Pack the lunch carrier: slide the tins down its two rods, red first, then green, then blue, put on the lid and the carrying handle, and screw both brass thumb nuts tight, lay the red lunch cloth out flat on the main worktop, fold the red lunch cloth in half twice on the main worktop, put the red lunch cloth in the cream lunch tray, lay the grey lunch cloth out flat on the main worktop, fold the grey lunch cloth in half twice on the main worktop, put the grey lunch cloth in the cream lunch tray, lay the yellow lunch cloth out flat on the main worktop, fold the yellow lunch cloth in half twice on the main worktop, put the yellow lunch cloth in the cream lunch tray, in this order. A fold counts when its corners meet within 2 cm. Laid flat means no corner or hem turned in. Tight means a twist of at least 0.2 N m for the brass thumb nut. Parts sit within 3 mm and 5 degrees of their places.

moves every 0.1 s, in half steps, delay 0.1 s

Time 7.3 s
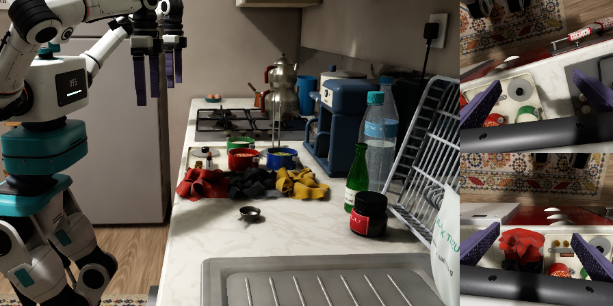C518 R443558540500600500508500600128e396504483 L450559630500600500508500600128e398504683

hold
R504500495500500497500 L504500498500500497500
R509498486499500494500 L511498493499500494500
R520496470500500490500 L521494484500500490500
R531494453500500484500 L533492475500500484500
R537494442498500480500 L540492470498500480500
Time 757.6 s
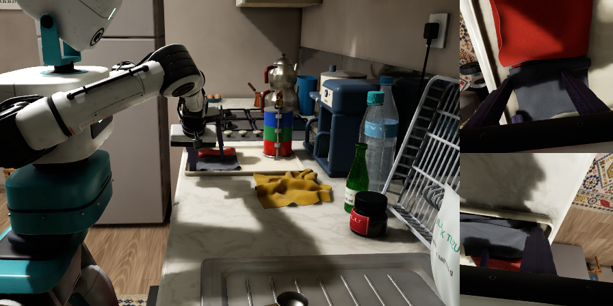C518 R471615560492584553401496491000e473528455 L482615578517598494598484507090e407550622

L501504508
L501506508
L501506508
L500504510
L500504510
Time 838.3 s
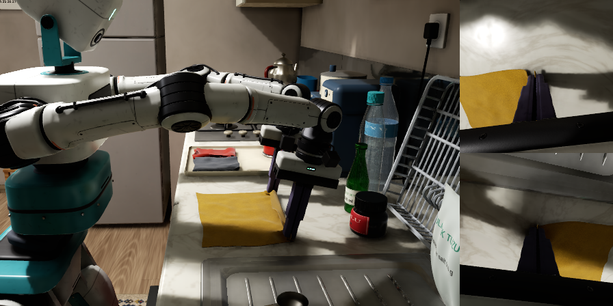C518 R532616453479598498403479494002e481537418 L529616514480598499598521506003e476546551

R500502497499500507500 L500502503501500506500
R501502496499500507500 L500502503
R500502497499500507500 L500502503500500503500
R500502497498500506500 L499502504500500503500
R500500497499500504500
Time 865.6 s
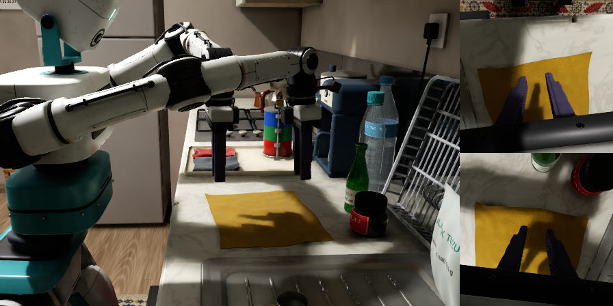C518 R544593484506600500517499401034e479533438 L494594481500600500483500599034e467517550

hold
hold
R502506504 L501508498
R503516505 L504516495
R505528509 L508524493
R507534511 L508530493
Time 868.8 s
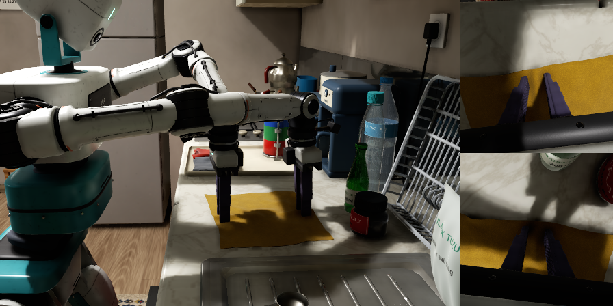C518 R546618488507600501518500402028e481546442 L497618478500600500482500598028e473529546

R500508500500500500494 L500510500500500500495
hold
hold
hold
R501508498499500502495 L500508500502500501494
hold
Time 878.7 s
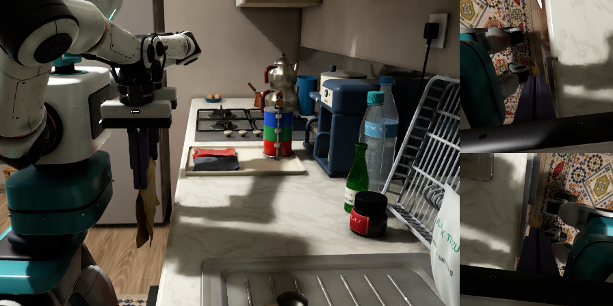C518 R455587449499600500400499494003e442506376 L451587499500600500600500505002e465524572

hold
hold
R506502499 L507502501
R513504500 L514504501
R522506502 L522506502499500502500
R526508503 L527508501
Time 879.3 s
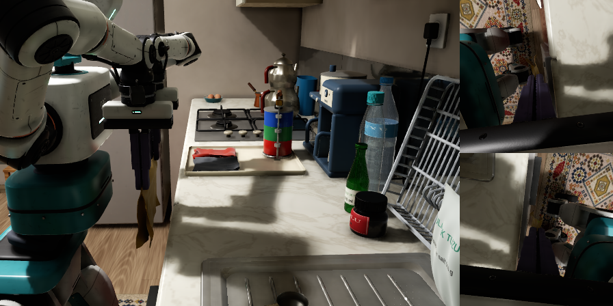C518 R456587449499600500400499494003e443506376 L453588499500600500600500505002e465524573

R529508503 L530508501
R527510501500500500500 L530508501
R530510501 L529508503500498500500e499504504
R529510503 L529508503500498503500
R529508503500500503500 L529508503
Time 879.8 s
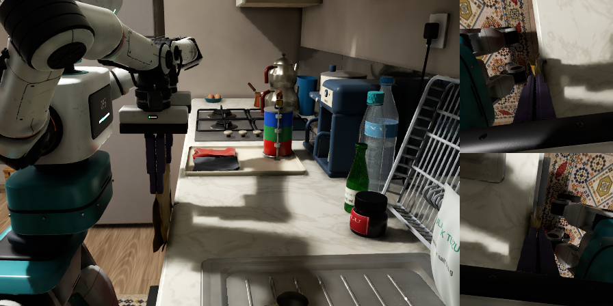C518 R464590449499600500400499494003e447508378 L461590500499600500600501506002e466528574

R527508501e512500510 L527508501
R528510500 L528510500499502502500
R529510503499500502500 L527510501500500503500
R529510503 L529510503500500503500
R530508501500502503500 L530510501
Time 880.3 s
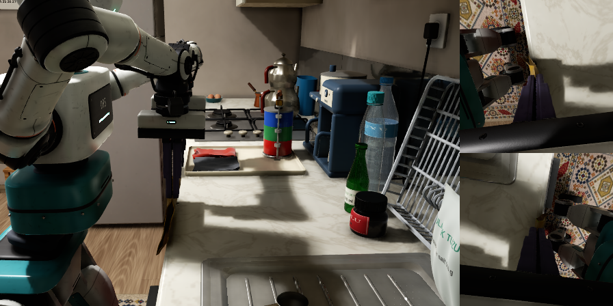C518 R471593450496600499400496494003e451509381 L468592500496600500600504506002e467531575

R528508500 L527510501499500502500
R527510501502500501500 L527510501500500503500
R527512501500500503500 L529510503500500503500
R527512501 L527512501
R527512501499500502500 L527512501499500502500
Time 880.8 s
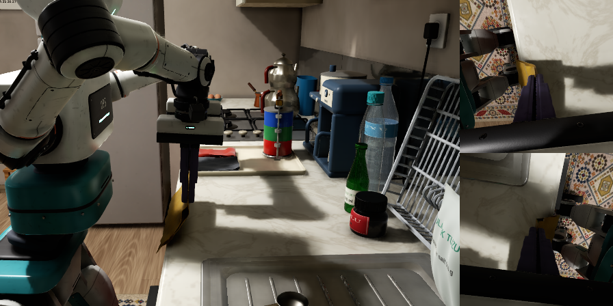C518 R479595450494600500400494494003e455511383 L476595501493600500600507506002e468534575

R527512501499500502500 L526512500
R527514501500500503500 L527514501500500503500
R527514501 L527514501
R526514500 L527514501500500503500
R524514502499500502500 L524516502
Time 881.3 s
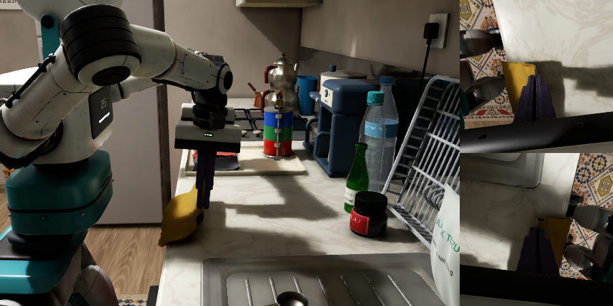C518 R487599451491600499401491494003e460514386 L484599501491600499599509506002e470537573

R526516503500500503500 L524516502499500502500e503504493
R527516501500500503500 L527516501499500502500
R526514500500500503500 L526514500
R524514502 L524516502500500503500
R524516502499500502500 L524516502
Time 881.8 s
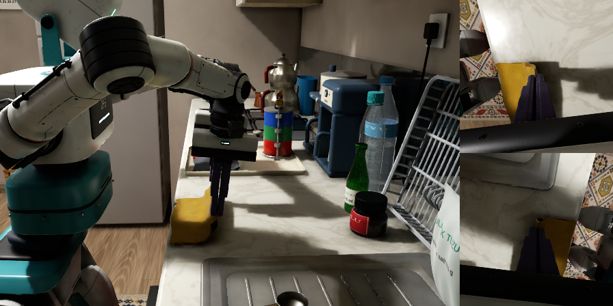C518 R494603451489599499401489494003e464517389 L491603501489599499599511506002e471540572

R526516500500500503500 L526516500500500503500
R524518502500500503500 L526516500
R524518502500500503500 L524518502500500503500
R524518502500500503500 L524518502499500504500
R524516502500500503500 L524518502
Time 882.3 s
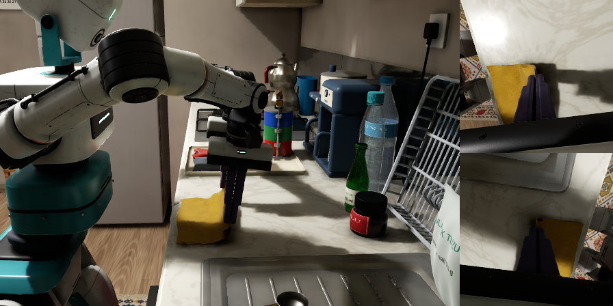C518 R501608451486599499401486494003e468521393 L498608502486599499599514506002e472543569

R524516502499500502500 L524516502499500502500
R524516502499500502500 L526516503500500503500
R527514501500500503500 L527514501500500503500
R528512500499502504500 L526512500500500503500
R527512501499500504500 L527512501500500503500
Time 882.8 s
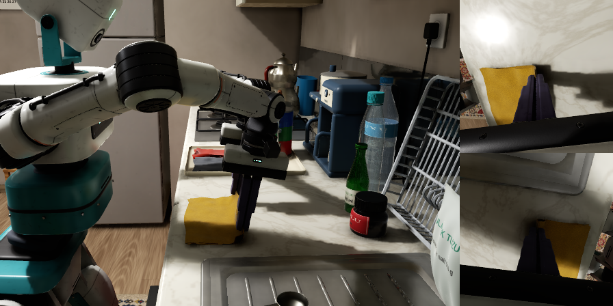C518 R508612452483599499402483494003e472525397 L505612502482598499598518506002e474547565

R526512503 L526512503500502503500
R520508501500500503500 L522508502499500502500
R516504500 L516504500499500502500
hold
hold
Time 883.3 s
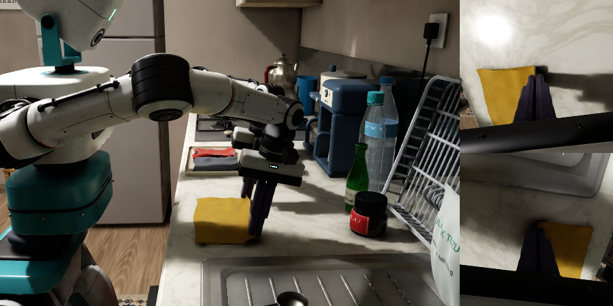C518 R514615452479598499402479494003e476529402 L511615502480598498598521506002e475549560

R500502500
L500500500
R500500500
hold
R500500500500500500526 L500500500500500500526
R500500500
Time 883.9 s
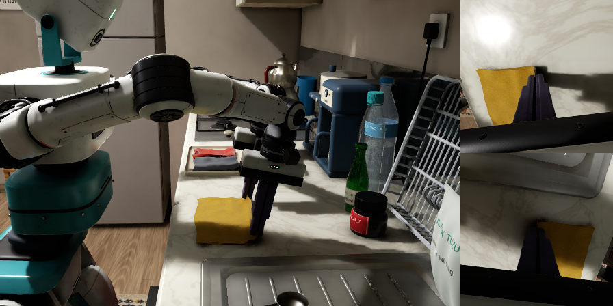C518 R514615452480598499402480494003e476529402 L511615502480598498598520506002e475549560

hold
hold
hold
hold
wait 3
R503500500500500497500 L503500500501500498500
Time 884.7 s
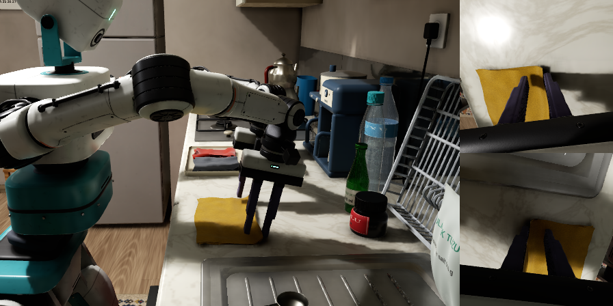C518 R514615452480598499402480494029e476529402 L511615502480598498598520506028e475549560

R507500501499500494500 L507500501501500496500
R512502502500500490500 L512502502500500490500e497490510
R514504501501500486500 L514502501501500486500e497484510
R514504501501500486500 L516502503501500486500e496488512
R514504501501500486500 L516504500501500486500e496494512
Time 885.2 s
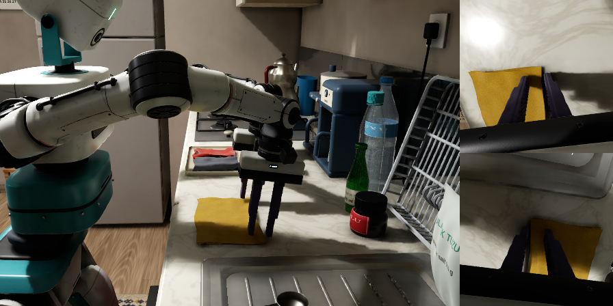C518 R517615453488599499401488494029e475528401 L514615503488599500599512506028e475547561

R516504503500500487500 L516506500500500487500e497498510
R514504501500500487500e496488499 L514506501500500487500
R512504502500500490500 L512504502500500490500
R508504499501500493500 L507502501501500493500
L506502499
